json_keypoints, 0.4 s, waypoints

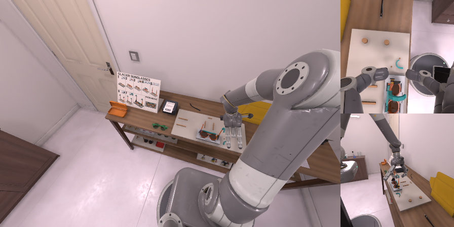R 499 -109 183, -1 -42 -91, -100 -2 2, 33, tips 0 -29 158, 30 121 160, 0 27 160, -30 123 159. Base. Camera 11 179 868, 58 18 -80, 30 -96 0
{"arm": {"points": [499.9, -58.4, 291.3, 525.3, -108.5, 182.0, 472.0, -109.8, 183.2], "thumb": [0.0, -29.5, 158.4], "index": [30.3, 121.0, 160.3], "middle": [0.0, 27.1, 160.3], "ring": [-30.3, 122.7, 158.9]}, "base": [0.0, 0.0, 0.000]}

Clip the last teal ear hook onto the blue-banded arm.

{"arm": {"points": [496.0, -135.8, 201.0, 522.3, -135.4, 80.9, 469.4, -138.5, 81.0], "thumb": [0.0, -30.2, 158.5], "index": [30.3, 124.8, 156.5], "middle": [0.0, 27.1, 160.2], "ring": [-30.3, 124.9, 156.7]}}
